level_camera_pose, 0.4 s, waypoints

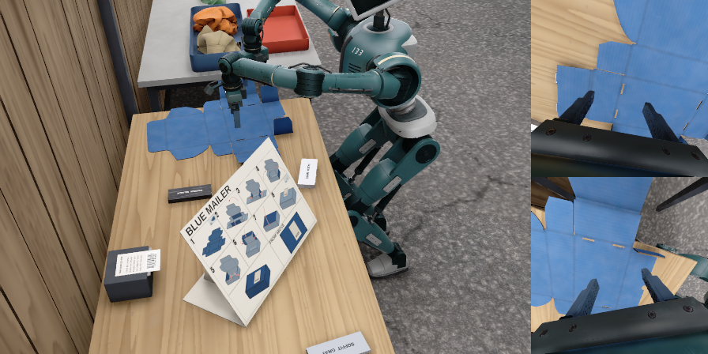R -94 955 1824, -1 100 -5, 81 4 59, 75. L -159 977 1590, 0 100 1, -19 -1 98, 85. Base. Camera 1086, -3 62 79, 100 5 0
R476739706499600495581504559075 L460744647500600501481499598085 B500500500

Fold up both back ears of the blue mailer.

R452740713499599490531510594059 L453750638498600505481495598060
